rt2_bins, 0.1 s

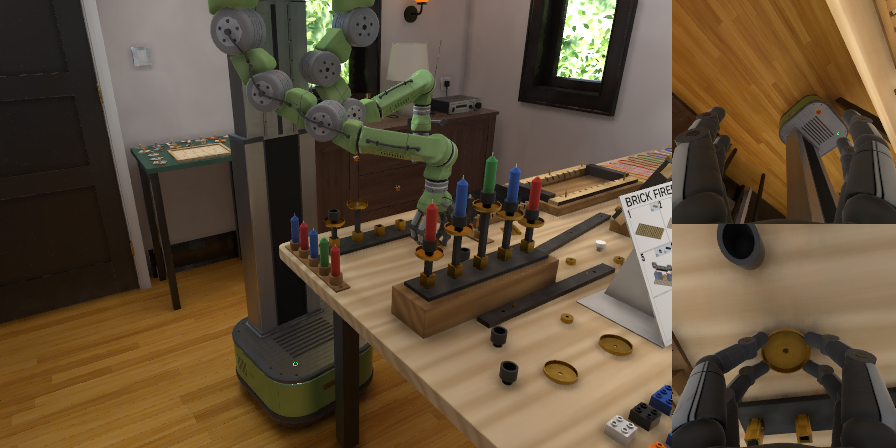R 509 118 23, -1 0 -100, -24 -97 0, 38, tips 20 -25 146, 18 30 146, -18 30 146, -18 -25 146. L 129 465 127, 0 0 -100, 70 -71 0, 126, tips 18 74 147, 18 -74 147, -18 -74 147, -18 74 147. Base. Camera 1305 -827 599, -73 56 -40, 61 79 -2

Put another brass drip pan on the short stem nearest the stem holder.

0 122 132 139 128 128 133 207 128 128 128 128 128 128 128 128 128 128 128 128 128 128 128 128 128 128 0 128 128 128 128 128 128 128 128 128 128 128 128 128 128 128
